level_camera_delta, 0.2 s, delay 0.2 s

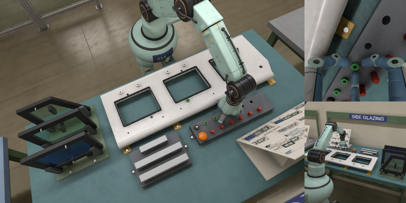R 253 844 358, 0 100 0, 40 0 -91, 29, tips 0 -22 133, 19 11 132, -20 11 132. Base. Camera 866, -10 88 47, 99 11 0

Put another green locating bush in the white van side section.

R500501500500500500491t500505500i496498500m504498500 B500500500
